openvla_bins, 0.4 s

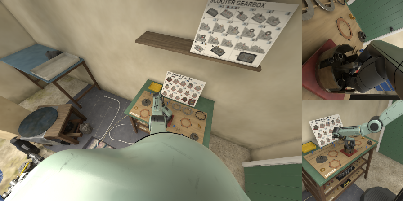R 141 187 1002, -15 82 55, 89 35 -28, 4, tips 19 39 149, 21 70 150, 8 54 79, -13 50 70. Base. Camera 986, 0 -59 -81

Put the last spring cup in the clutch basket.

127 132 133 128 127 129 0 128 128 128 128 128 128 128 128 128 128 128 128 128 128 128
